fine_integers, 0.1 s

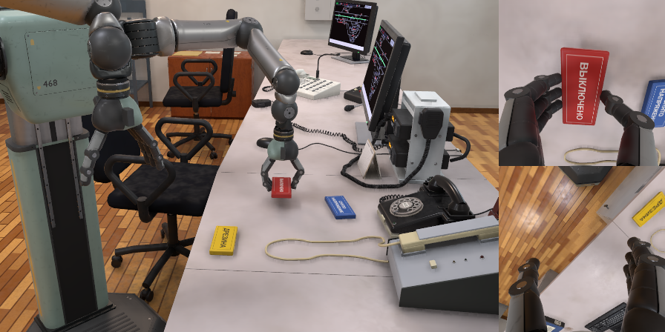R 533 -77 299, 0 0 -100, 0 100 0, 126, tips 0 -75 145, 23 74 147, 0 74 147, -23 74 147. L 417 496 59, -1 0 -100, 71 71 -1, 55, tips 0 36 145, 23 -37 147, 0 -37 147, -23 -37 146. Camera 1369 -477 666, -69 61 -38, 66 75 0
53338,-7690,29928,11,-31392,47,12610,0,-7531,14509,2303,7364,14674,0,7364,14674,-2303,7364,14674,41673,49630,5907,-12042,-28961,62,5520,0,3625,14478,2303,-3666,14676,0,-3665,14652,-2303,-3658,14633

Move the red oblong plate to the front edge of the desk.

53321,-7689,29934,12,-31403,31,12610,0,-7528,14510,2303,7360,14675,0,7360,14675,-2303,7360,14675,41408,48708,5777,-12040,-28956,65,4020,0,2228,14248,2303,-2900,14573,0,-2967,14548,-2303,-2937,14536
